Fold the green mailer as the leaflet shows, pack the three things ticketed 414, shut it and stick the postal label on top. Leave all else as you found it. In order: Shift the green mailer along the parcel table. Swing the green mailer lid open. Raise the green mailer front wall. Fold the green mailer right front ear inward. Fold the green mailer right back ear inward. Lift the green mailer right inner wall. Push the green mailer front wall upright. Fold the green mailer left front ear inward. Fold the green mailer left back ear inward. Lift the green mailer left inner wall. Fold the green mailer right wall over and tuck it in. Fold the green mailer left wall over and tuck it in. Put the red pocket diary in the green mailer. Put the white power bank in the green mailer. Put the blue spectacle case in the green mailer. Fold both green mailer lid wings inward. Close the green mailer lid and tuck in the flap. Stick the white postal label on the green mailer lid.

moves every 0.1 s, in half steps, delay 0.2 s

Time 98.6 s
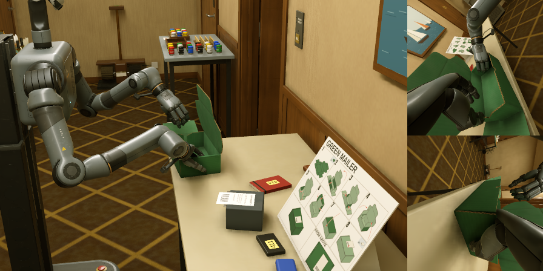C521 R497699671569571516477500597004t515539622i525559623m506559623r486559621e394669600 L471672722533594512444509582030t517476623i526430625m506430625r485430621e373668773

L504464482484470516500t500505500i500495500m500495500r500495500
L505464480484468509500
L505466479485466506500
L506466477488466504500
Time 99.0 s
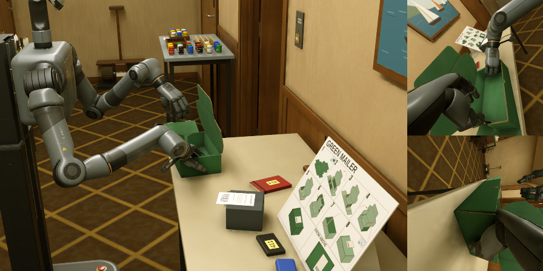C521 R497699671569571516477500597004t515539622i525559623m506559623r486559621e394669601 L470663719518598505427510567035t517479623i526427625m506427625r485427621e381669767

L508466475489464502500
L511466474487464500500
L511466474487464500500
L511466474487464502500
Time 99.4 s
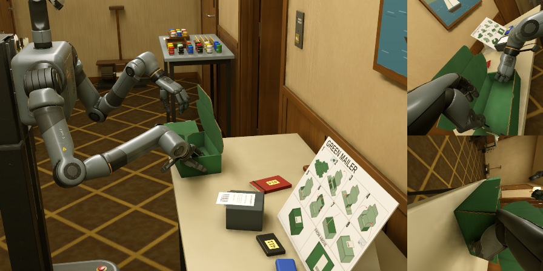C521 R497699671569571516477500597004t515539622i525559623m506559623r486559621e394669601 L470655714514599499412513545039t517481623i526425625m506425625r485425621e385669760

L511466474487466502500e536488481
L511464474489466502500e544480489
L514466477489464502500e547474499
L518466479487464502500e548472495
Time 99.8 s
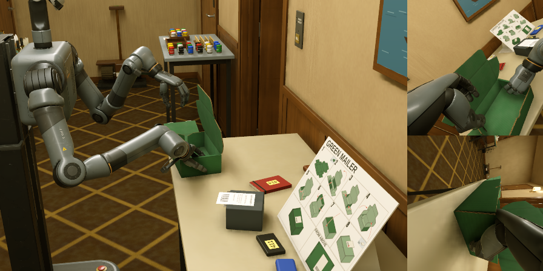C521 R497699671569571516477500597004t515539622i525559623m506559623r486559621e394669601 L471647708515599493403516518039t517481623i526425625m506425625r485425621e392668754

L523464480487464500500e550468496
L529464484489466501500e551464492
L539462490491478501500e554456503
L552462496496488501500e551452507
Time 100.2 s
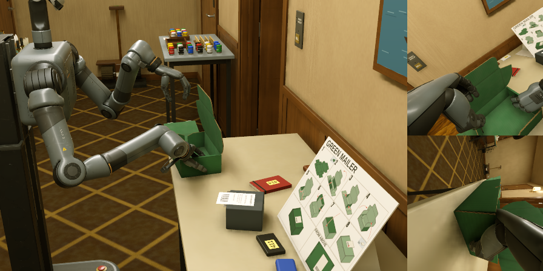C521 R497699671569571516477500597004t515539622i525559623m506559623r486559621e394669601 L474639703517598488402516490039t517481623i526425625m506425625r485425621e402662753

L569460509497496501500e546454501
L580462514
L577474516
L569490515
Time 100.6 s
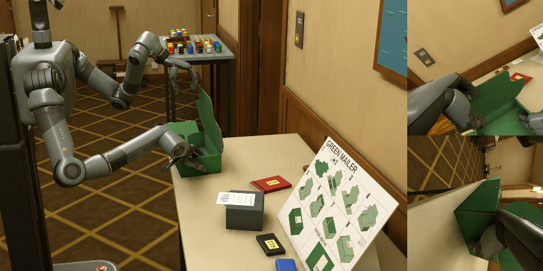C521 R498699671569571516477500597004t515539622i525559623m506559623r486559621e394669601 L484630703517598486404514478039t517481623i526425625m506425625r485425621e414652753

L547520510
L530544506
L520556505
L516552503
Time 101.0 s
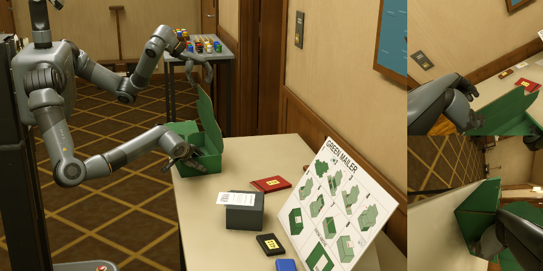C521 R498699671569571516477500597004t515539622i525559623m506559623r486559621e394669601 L497627705517598486403514478039t517481623i526425625m506425625r485425621e418647752

L510536501
L506516500
hold
hold
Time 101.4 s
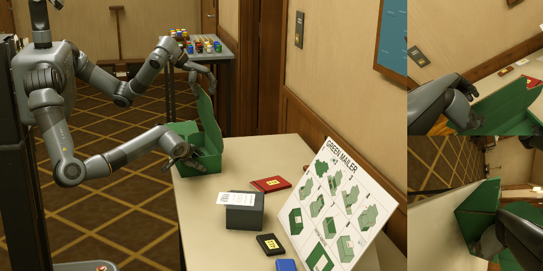C521 R498699671569571516477500597004t515539622i525559623m506559623r486559621e394669601 L499637706517597486403514478039t517481623i526425625m506425625r485425621e414651754

hold
hold
L504502501
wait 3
Lt500495501i499506500m500505500r500505500
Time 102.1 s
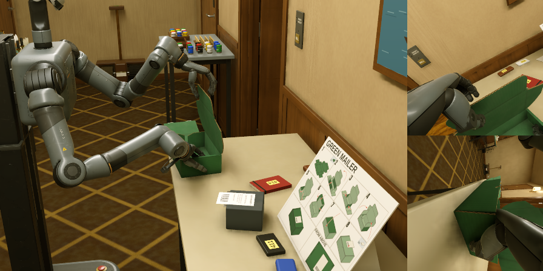C521 R498699671569571516477500597004t515539622i525559623m506559623r486559621e394669601 L499637706518597486403514478039t517481623i526425625m506425625r485425621e414651754

hold
Lt500495500i499507500m500505500r500505500
Lt500494500i499507500m500505500r500505500
Lt500494500i499507500m500505500r500505500
Lt500495500i499507500m500505500r500505500
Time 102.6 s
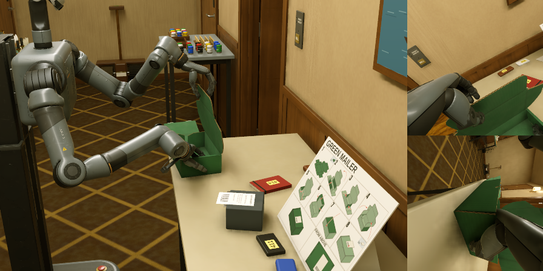C521 R498699671569571516477500597004t515539622i525559623m506559623r486559621e394669601 L499637706518597486403514478028t517476624i525432625m506431625r485430621e414651754

Lt500495500i499507500m500505500r500505500
Lt500494500i499507500m500505500r500505500
Lt500494500i499507500m500506500r500505500
Lt500494499i499507499m500506499r500505500
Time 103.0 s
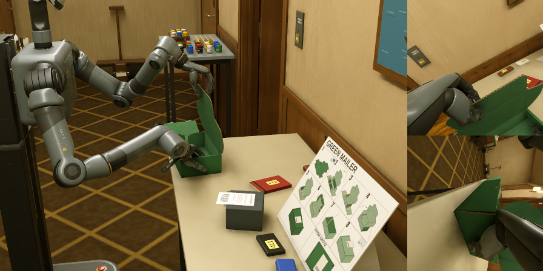C521 R498699671569571516477500597004t515539622i525559623m506559623r486559621e394669601 L499637706518597486403514478014t517469624i525441625m506437625r486437621e414651754

Lt500494500m500506500r500505500
Lt500498500m500505500r500505500
L503504499503498492500t500500499m500505500r500505500
L499506497509498480500t501493497i500505498m500501499r501508500
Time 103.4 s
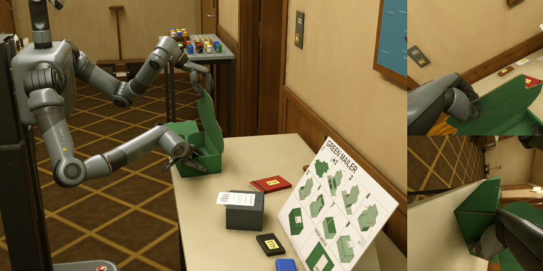C521 R498699671569571516477500597004t515539622i525559623m506559623r486559621e394669601 L499637706518597486403514478002t517464624i524447625m506444625r487443621e414651754

L495508496512498470500t502483494i499510496m500502498
L494510498512498466500t503474490i499514494m500504497
L495512496512498466500t503473489i499515493m500505497r500506497e466520531
L497512497513498467500i499516493r501507497
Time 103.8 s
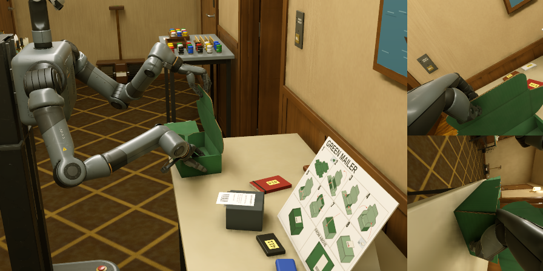C521 R498699671569571516477500597004t515539622i525559623m506559623r486559621e394669601 L498637706534594492408531478000t517463623i524448625m506447624r487449622e411654756

L499514497513498467500
L501516496511498468500
L507518498511498468500r501508496
L516522501512498466500
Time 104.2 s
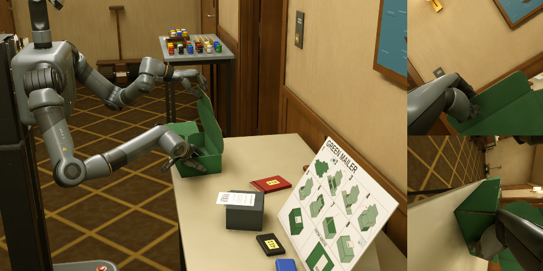C521 R498699671569571516478500597004t515539622i525559623m506559623r486559621e394669601 L497638706556583501419555481000t516461623i524447625m506447624r487448622e404658762

L527528503510498465500
L539534505510500465500e485500520
L551544507509500467500t504476490i499517492e492496516
L566560510508500469500e502494507
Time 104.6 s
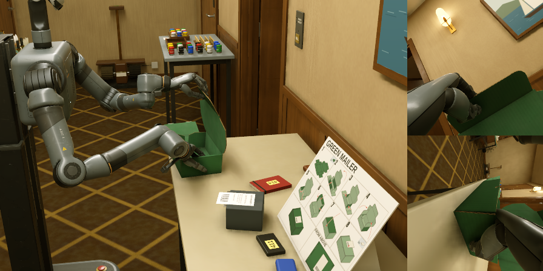C521 R498699671569571515478501597004t515538622i525558623m506559623r486559621e394669601 L499639707576565506436575485000t516461623i524447625m506447624r487447623e398660767

L569568509508500477500
L559566505505502485500t504478491r501511495
L550560502501502490500
L543556504501500492500
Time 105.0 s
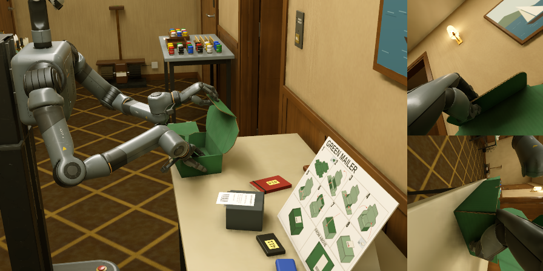C521 R498699671569571515478501598004t515538622i525558623m506559623r486559621e394669601 L511648710588547510454588490000t516461623i524448625m506446624r487447623e398659769

L517530499t505475490i499515494
L477486488497500508500
L454462480495500515500t503487496i499508497m500503499r500505498
L460466482494500519500t500500499i500500499m500500501r500499500e484510503
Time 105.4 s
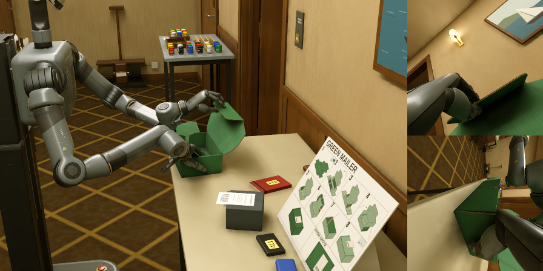C521 R498699671569571515478501598004t515538622i525558623m506559623r486559621e394669601 L515653711590542510459591491000t516462624i524448625m506447623r487447623e400658768

L474478489495500520500t500501500i500499500m500499500
L485484495496500518500t500501500i500498500m500498500r500498500
L489486496494498517500t500501500i500498500m500497500r500498500
L491486497494498517500t500502500i500497500m500497500r500497500
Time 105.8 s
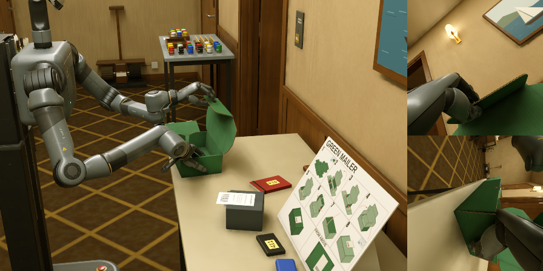C521 R498699671569571515478500598004t516538622i525558623m506559623r486559621e394669601 L506646708584553508448585489002t516464624i524447625m506446624r487445623e397660769

L485484493496500518500t500504500i500495500m500496500r500496500
L479476493497500516500t501509500i501486500m500490500r499491499
L471464492497500516500t501513499i502484499m500486500r499487499
L465456492497500516500t501516500i502483500m500486501r499485499
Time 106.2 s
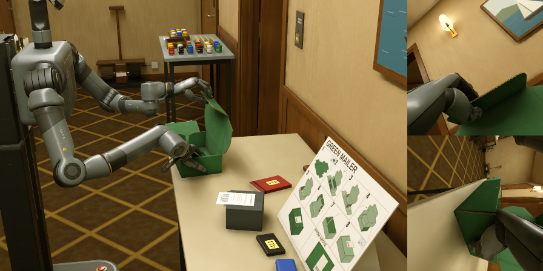C521 R498699671569571515478500598004t516539622i525558623m506559623r486559621e394669601 L501642707577563507438577486009t516467624i524442625m506441624r486441623e397661767

L464460494499502516500t500517500i502484500m500484501r499484499
L469470504500508519500t500511500m500488500
L475480513501516523500r499492499e503488522
L478490520502522526500m500497500
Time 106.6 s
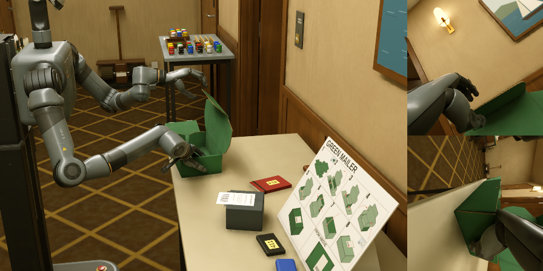C521 R498699671569571516478500598004t516539622i525558623m506559623r486559621e394669601 L493633705570572504429569486048t517486624i527420625m506422625r485422621e398661765

L482496523502524526500r500498500
L483500524502524526500
L483500524503524528500
L483500524503526528500
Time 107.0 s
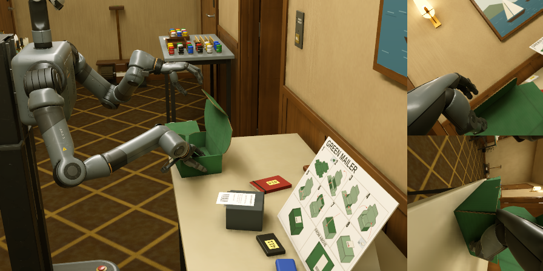C521 R498699671569571515478500598004t516538622i525558623m506559623r486559621e394669601 L487631710555583495417555499056t516489624i527417625m506417625r484417621e398658771

L483500524501526528500
L485504525501526528500
L485506525504526527500
L486508529504524527500
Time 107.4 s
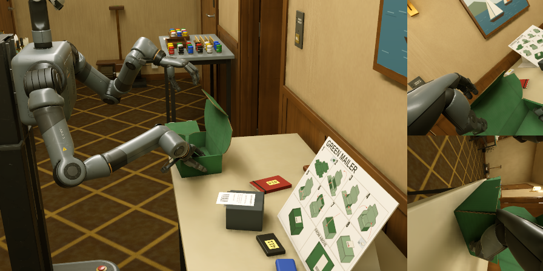C521 R498699671569571515478500598004t516538622i525558623m506559623r486559621e394669601 L481631715536593488409537517056t516489624i527417625m506417625r484417621e397655777

L487512532501524528500
L489516532502526526500
L488524536501524515500
L487534544499518497500
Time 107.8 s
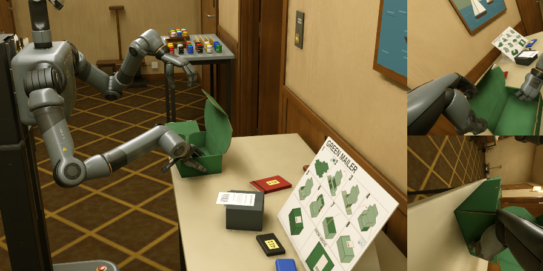C521 R498699671569571515478500598004t516538622i525558623m506559623r486559621e394669601 L477633721514598486408519535056t516489624i527417625m506417625r484417621e397651781

L486550554494516485500
L490564562494516481500
L492570567494514481500
L494574568496514482500
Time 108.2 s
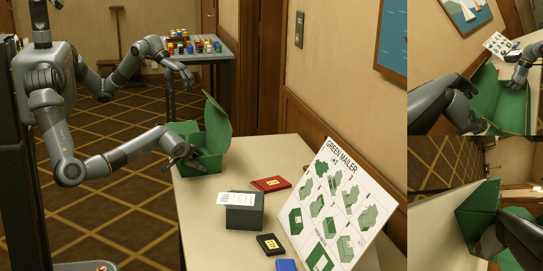C521 R498699671569571516478500598004t515538622i525558623m506559623r486559621e394669601 L473641731516597481415523548056t516489624i527417625m506417625r484417621e387655785

L494576568496514482500
L493574570496516482500
L493574570496516482500
L495576570494514481500
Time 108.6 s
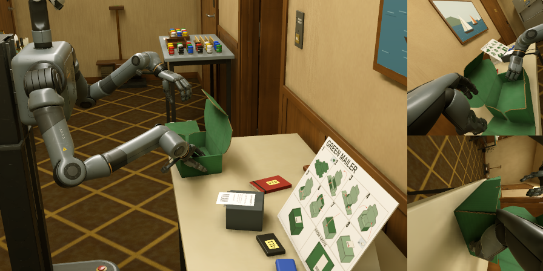C521 R498699671569571516478500598004t516538622i525558623m506559623r486559621e394669601 L471656745527593475425537555056t516489624i527417625m506417625r484417621e366661785

L494574568494514481500
L494572568496516482500
L494574568496516482500
L493576570496516482500
